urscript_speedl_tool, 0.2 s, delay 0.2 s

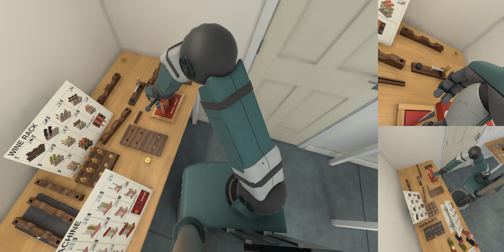R -172 708 482, 0 100 1, -61 -1 79, 41, tips 15 19 125, 23 75 125, 6 75 125. Base. Head 4 64. Camera 929, 0 90 44, 100 0 0

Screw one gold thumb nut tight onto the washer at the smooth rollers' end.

speedl(in_tool([0.185, -0.132, 0.011, -0.02, -0.02, -0.41]), a=5)
rq_move(151)
set_thumb([0.000, 0.000, 0.000])
set_index([0.000, 0.000, 0.000])
set_middle([0.000, 0.000, 0.000])
set_base([0.000, 0.000, 0.00])
set_head([0.00, 0.00])
